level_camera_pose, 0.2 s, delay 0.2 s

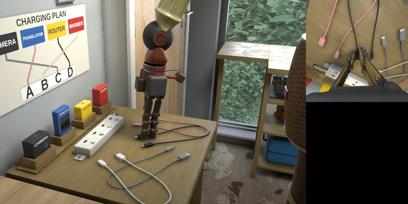R -14 435 809, -10 99 -3, 33 1 -94, 15. Base. Camera 457, 0 39 92, 100 -1 0
R496609452490599497533501406015 B500500500

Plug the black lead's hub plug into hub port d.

R496608452489599498536502407000
